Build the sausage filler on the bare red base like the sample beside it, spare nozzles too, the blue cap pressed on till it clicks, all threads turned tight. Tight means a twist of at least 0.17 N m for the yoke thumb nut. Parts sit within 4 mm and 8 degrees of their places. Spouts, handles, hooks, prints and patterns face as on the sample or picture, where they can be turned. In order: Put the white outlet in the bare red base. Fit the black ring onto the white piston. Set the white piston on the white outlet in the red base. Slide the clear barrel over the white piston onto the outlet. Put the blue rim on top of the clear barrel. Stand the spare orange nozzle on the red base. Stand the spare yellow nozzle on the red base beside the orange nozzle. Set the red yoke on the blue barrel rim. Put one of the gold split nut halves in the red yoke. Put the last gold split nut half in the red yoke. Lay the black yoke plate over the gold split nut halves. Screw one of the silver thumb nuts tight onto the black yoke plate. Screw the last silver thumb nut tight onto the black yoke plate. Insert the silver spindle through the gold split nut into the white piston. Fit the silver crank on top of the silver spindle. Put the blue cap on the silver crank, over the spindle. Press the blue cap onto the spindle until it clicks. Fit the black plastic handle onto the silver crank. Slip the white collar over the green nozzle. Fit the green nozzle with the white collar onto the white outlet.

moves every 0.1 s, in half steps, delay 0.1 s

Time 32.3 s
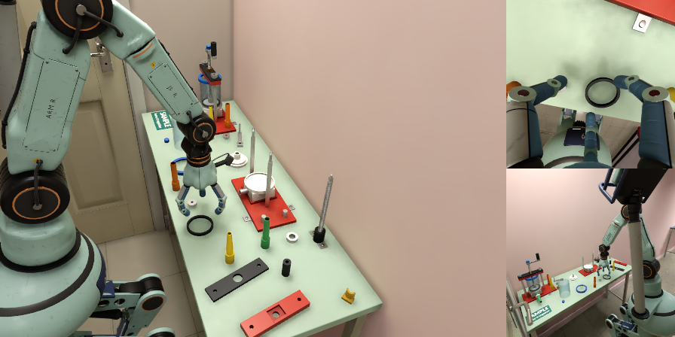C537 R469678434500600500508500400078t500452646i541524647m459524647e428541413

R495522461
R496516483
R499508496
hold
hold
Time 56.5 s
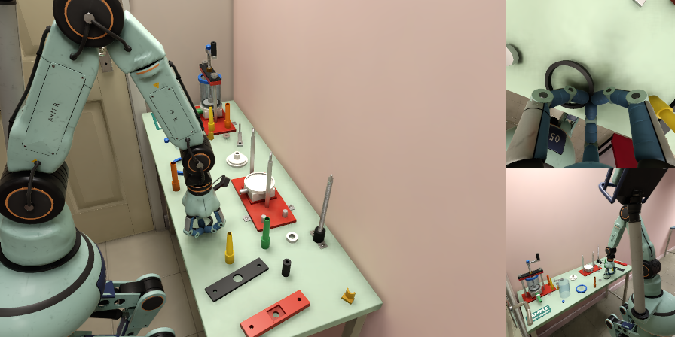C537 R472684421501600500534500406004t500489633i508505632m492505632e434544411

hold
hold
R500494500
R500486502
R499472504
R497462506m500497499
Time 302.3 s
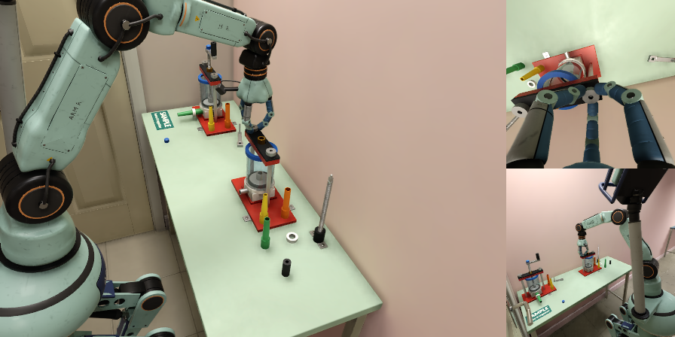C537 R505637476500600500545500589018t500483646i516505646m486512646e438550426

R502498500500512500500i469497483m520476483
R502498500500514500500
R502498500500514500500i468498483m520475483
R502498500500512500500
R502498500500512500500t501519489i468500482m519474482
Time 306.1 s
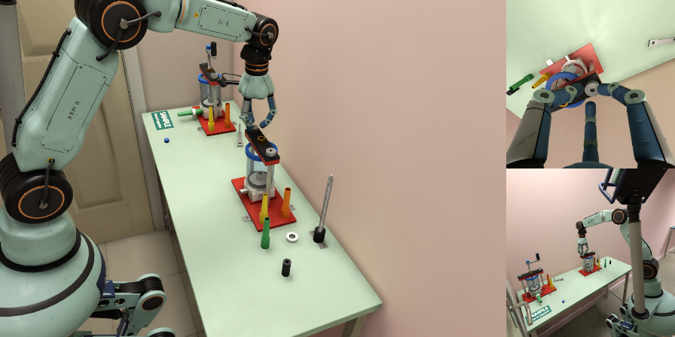C537 R507631474500600501563499577023t500480646i516509646m482510647e437549424

R558480421503520496500t500508497i489494495m511494495
R565490412503522496500t500503499i496498499m504498498
R565494410503524496500t500507497i491495496m509495496
R565494410503524494500t500496502i505503503m495503503
R565494412503524494500t500497502i506503503
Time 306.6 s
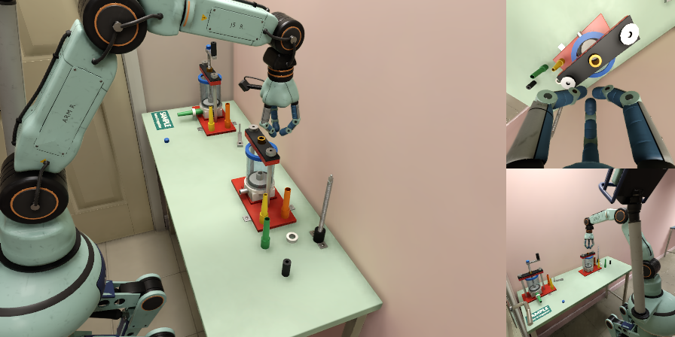C537 R524627451504600504578494562007t500486644i509505643m491505643e441549417

R563494412503524494500
R565494410503524494500
R565494412501524494500
R563496414501524494500
R557498423501520494500
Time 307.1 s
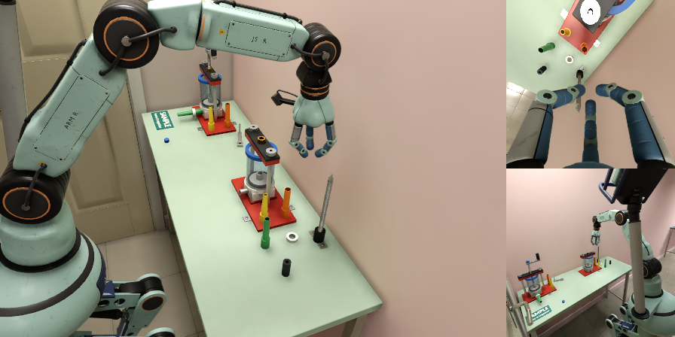C537 R541626427510599505590489543020t500482647i516509647m484509646e450554410

R548502434501516494500
R530508458501512496500
R515512480
hold
hold
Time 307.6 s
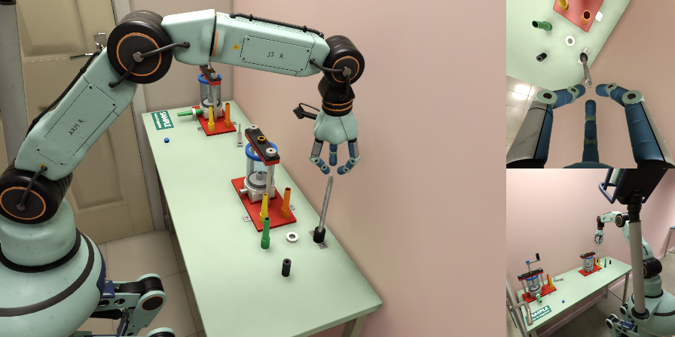C537 R549627417512599505593487535020t500482647i516509647m484509646e454557407

R500500500
hold
R500502500
R500506502
R500512502
R500524502
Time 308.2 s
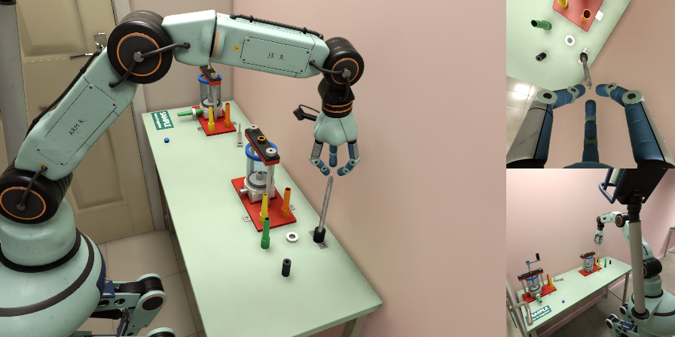C537 R549629417513599505593486535020t500482647i516509647m484509646e454557407

R498536502502500498500
R500542500
R500544500
R500544500
R500542500
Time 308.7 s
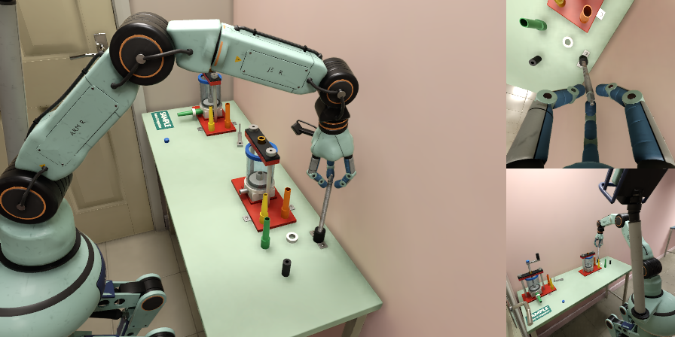C537 R549640418513599506593485535020t500482647i516509647m484509646e456558407

R500536500
R500528500
R498520500
R500512500
hold
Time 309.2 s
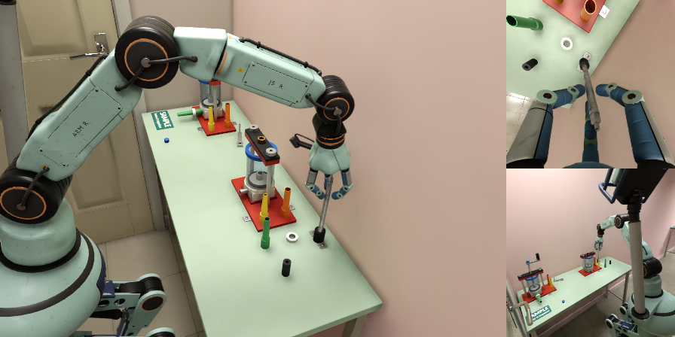C537 R549647417513599506593485535020t500482647i516509647m484509646e457560408

hold
Rt500505500i496498500m504498500
hold
Rt500505500i495498500m504497500
Rt500505500i495497500m504497500
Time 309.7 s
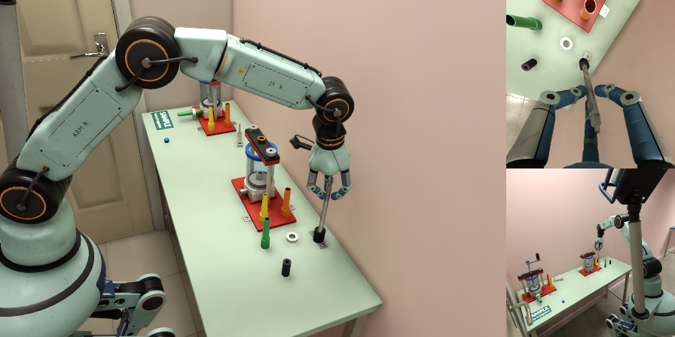C537 R549647418513599506593485535012t500486647i512507647m488507647e457560408

Rt500505500i495497500m504497500
Rt500501499i498499499m502499499
Rt500508495i489494493m511494493
Rt500515491i480488486m520489486
Rt500520488i475486481m525486481
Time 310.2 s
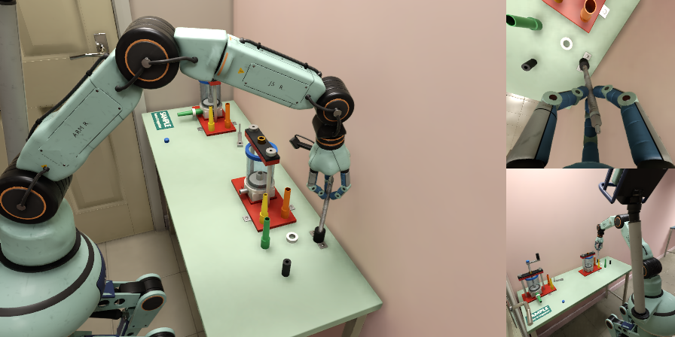C537 R549647417513599506593485535007t500489646i510506646m489506646e457560408

Ri476486482m524487483
hold
Rt500518489
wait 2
R500490500
R500478500
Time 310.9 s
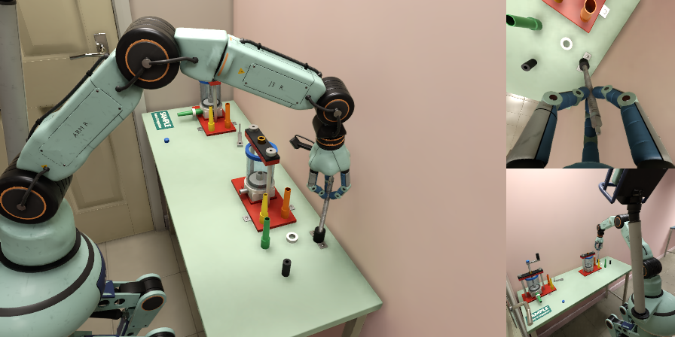C537 R549646418513599506593486535006t500489646i510506646m490506646e457560408

R500460500
R500442500
R498422500
R498406502
R488400512
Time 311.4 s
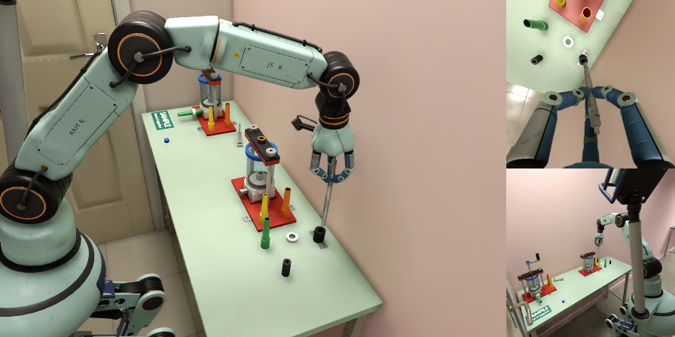C537 R548629418514599506593485535006t500489646i510506646m490506646e454557407

R476402527
R459410545500498500500
R447426559
R442438566
R440442568
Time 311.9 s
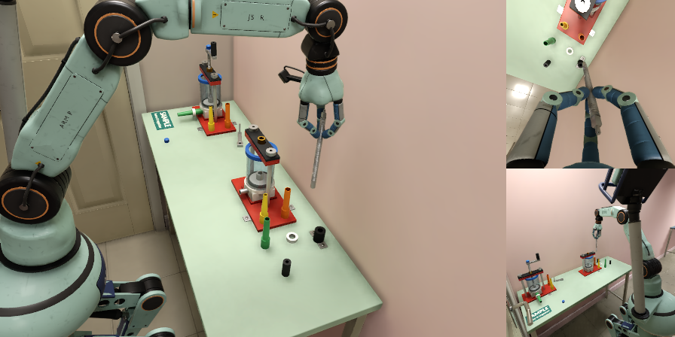C537 R537607430514599506592485535006t500489646i510506646m490506646e443549411

R439440572500498500500
R438442570
R437442572
R437442572
R437444572
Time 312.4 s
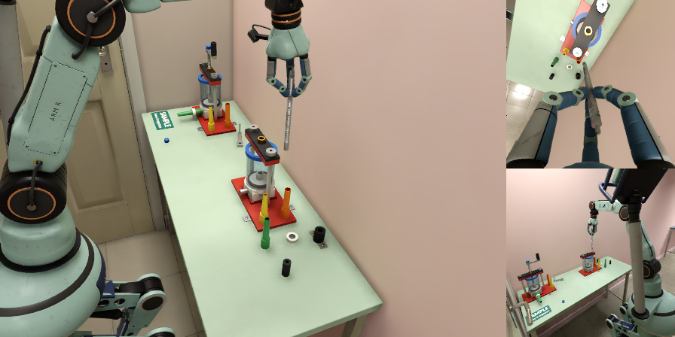C537 R521591450514599505592485536006t500489646i510506646m490506646e432543414

R438458568500498502500
R452498554
R473540535500498500500
R490548515
R495532503
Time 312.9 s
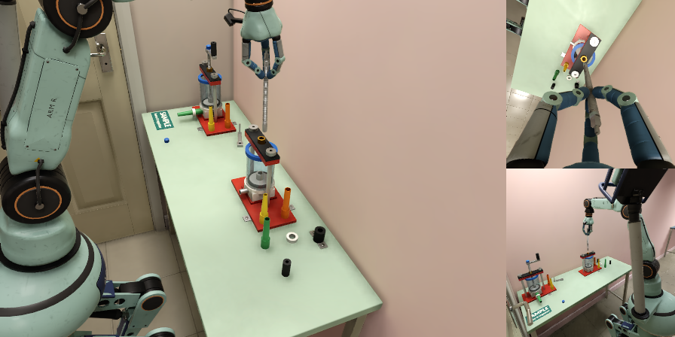C537 R510593462514599505591485538006t500489646i510506646m490506646e427541415

hold
hold
R500500500
hold
hold
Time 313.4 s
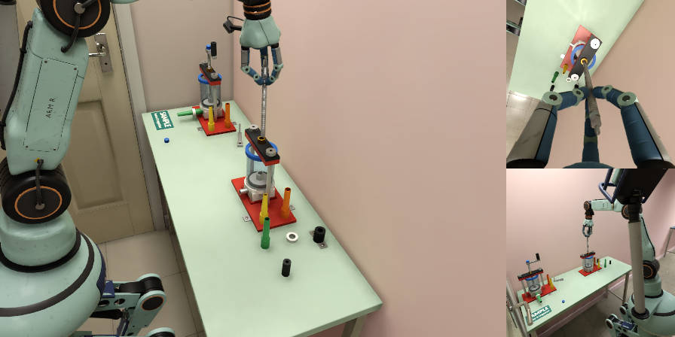C537 R510595462514599505591485538006t500489646i510506646m490506646e426541415

R502500500499500504500
R502500500501500506500
R502504500
R498504500
R498506500
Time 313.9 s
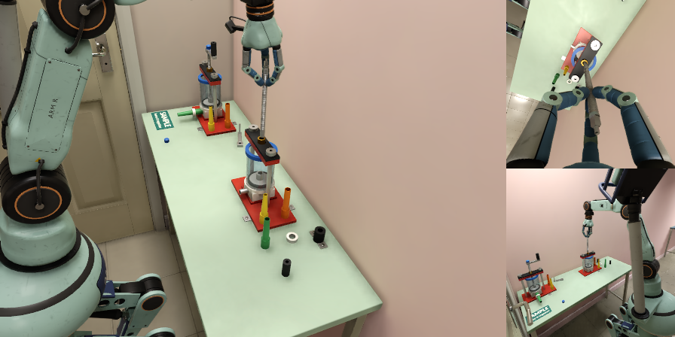C537 R510596462511599506592488537006t500489646i510506646m490506646e428541415

R500506500t500517490i477485482
R502508500
R500508500
R500508500
R500506500
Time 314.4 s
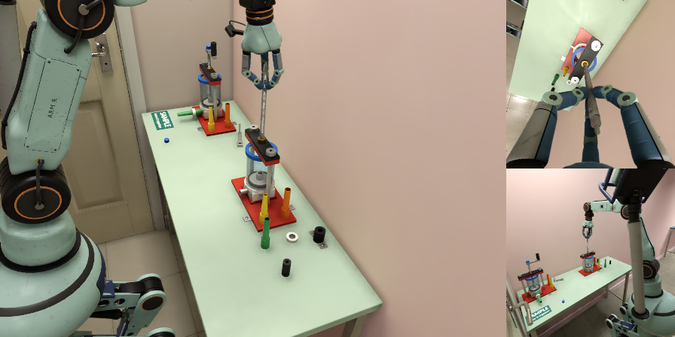C537 R510598462511599506592487537006t500489646i510506646m490506646e428541415

hold
hold
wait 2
R500506500
R500516500
R500530500
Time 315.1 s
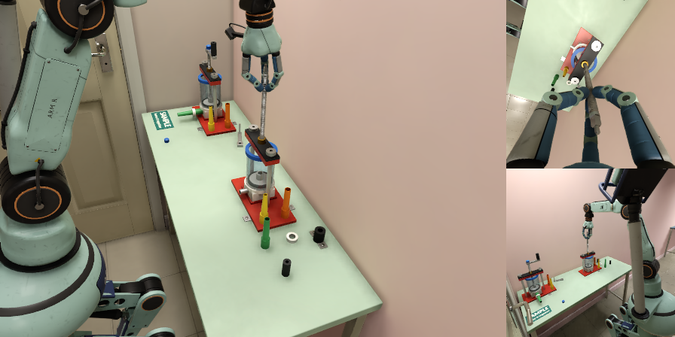C537 R510600462511599506592487538006t500489646i510506646m490506646e428541415

R498542498
R500548500
R500552500
R500554500
R500554500
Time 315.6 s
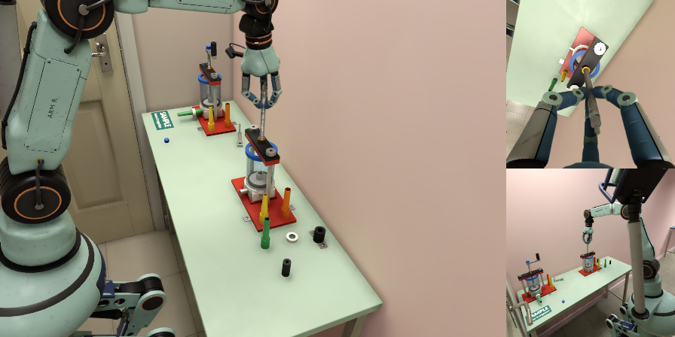C537 R510614462511599505592488538006t500489646i510506646m490506646e428542415

R500550500
R500546500
R500532500
R500520500
R500510500
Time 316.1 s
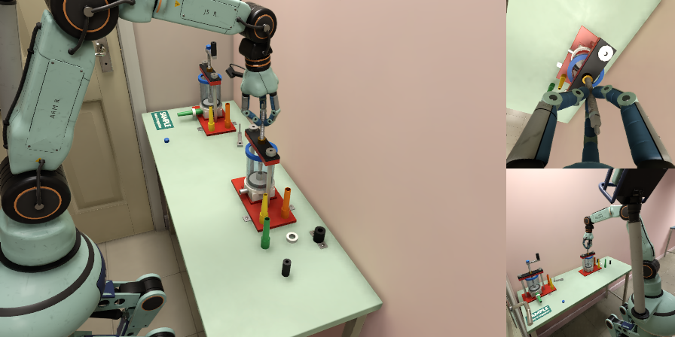C537 R510624462511599506592488537006t500489646i510506646m490506646e429542416

hold
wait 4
Ri476486481m523486483
R498502500498500500500
R498504500
R500506500
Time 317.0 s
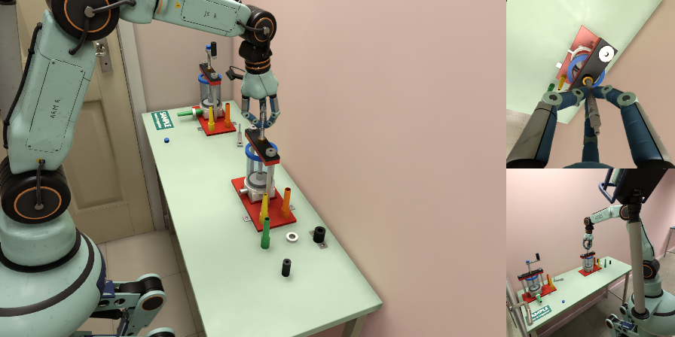C537 R510625462511599505592488538006t500489646i509506646m490505646e430542416

R500508500
R500510500
R500498500
R500498500
hold
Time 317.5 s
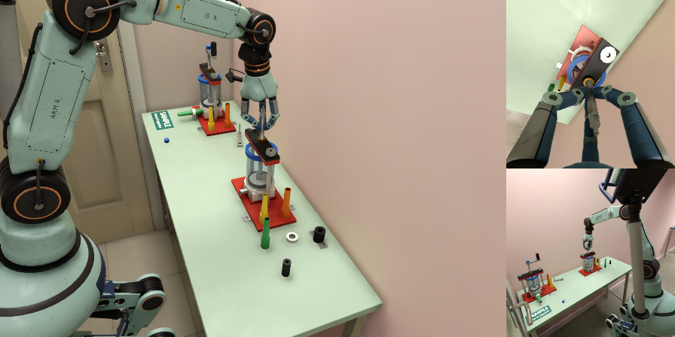C537 R510626462511599505592488538006t500489646i509506646m490505646e430543416

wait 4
R500498500
R500494500
hold
R500496502496498499500
R500502502496496499500i477485482
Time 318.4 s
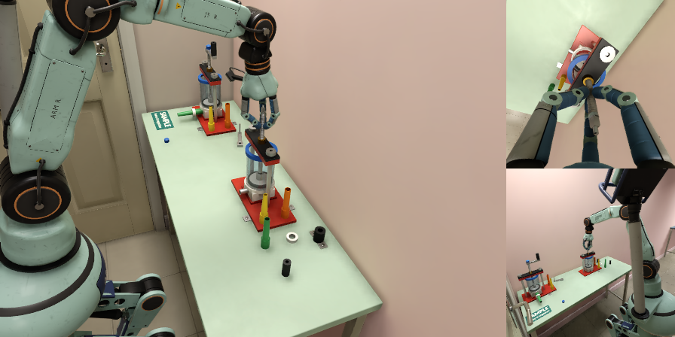C537 R510625462511599504592488538006t500489646i509506646m490505646e430543417

R500506502
R500506500
R500506500
R500508500
R500508500
